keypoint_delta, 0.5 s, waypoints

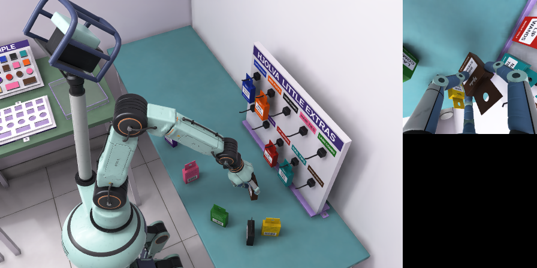R 153 1272 815, 36 93 7, 92 -37 15, 46, tips 0 -10 147, 38 18 147, -38 18 148. Base. Camera 2231, -2 76 64, 100 2 0

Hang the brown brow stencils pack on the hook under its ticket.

R640508437523492517487497537i485497497m516497497 B500500500
